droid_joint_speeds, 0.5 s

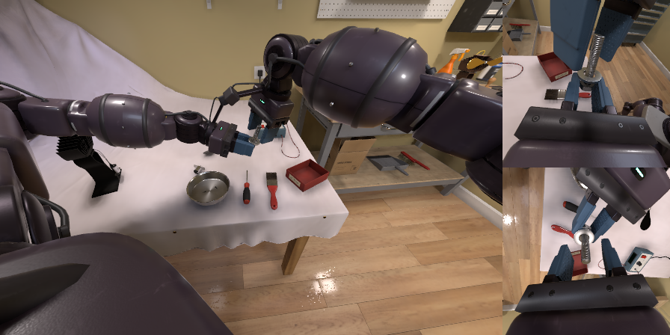R joints 121 10 -66 69 -88 83 -79, 599 282 257, -5 27 -96, 28 93 24, 48. L joints 2 91 9 124 -15 22 -89, 578 304 212, 50 -83 -26, -86 -51 0, 22. Torso joints 128. Camera 272 53 473, 59 47 -65, 63 -78 0

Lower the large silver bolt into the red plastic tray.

[0.05, 0.05, 0.04, 0.02, 0.05, 0.06, 0.00, 0.44, 0.00, 0.00, 0.00, 0.00, 0.00, 0.00, 0.00, 1.00, 0.000]
